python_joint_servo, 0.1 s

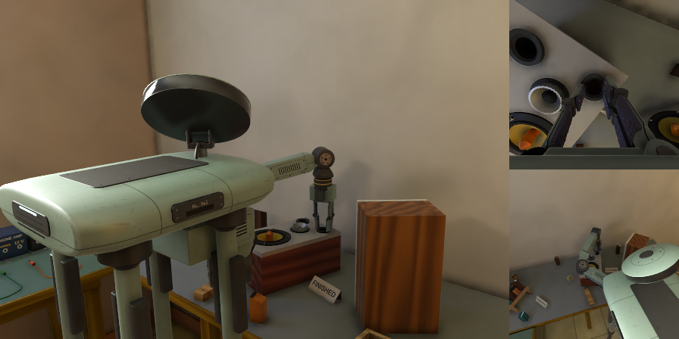R joints -54 107 77 90 73 102 -56, 747 61 177, 2 0 -100, 28 -96 0, 32. Torso joints 604. Base. Camera -483 -776 701, 71 67 -21, 68 -73 -3
arm.servo_j([-0.946, 1.866, 1.351, 1.571, 1.279, 1.772, -0.976])
arm.gripper.move(0.032)
torso.move(0.604)
base.move(0.000, 0.000, 0.000)

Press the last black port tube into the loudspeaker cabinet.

arm.servo_j([-0.944, 1.842, 1.377, 1.583, 1.292, 1.755, -0.979])
torso.move(0.602)
